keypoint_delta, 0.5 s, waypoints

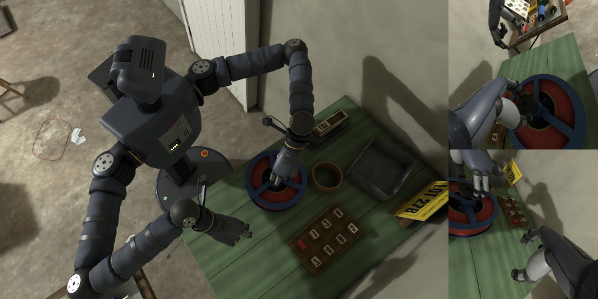R -52 848 113, 0 100 0, 97 0 -26, 62, tips 15 8 124, 24 85 125, 6 85 125, -10 40 66, -21 39 59. L 111 889 302, 0 100 0, 43 0 90, 39, tips 14 -21 124, 24 -75 125, 6 -74 125, -10 -43 56, -22 -42 51. Base. Camera 1046, -8 91 41, 100 9 0

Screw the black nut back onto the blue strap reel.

R498499501497501502505500499t501499500i500500500m500500500r500500500l501499499 L507499472496501509503501491t500504499i500496500m500496500r500501500l501501501 B500500501
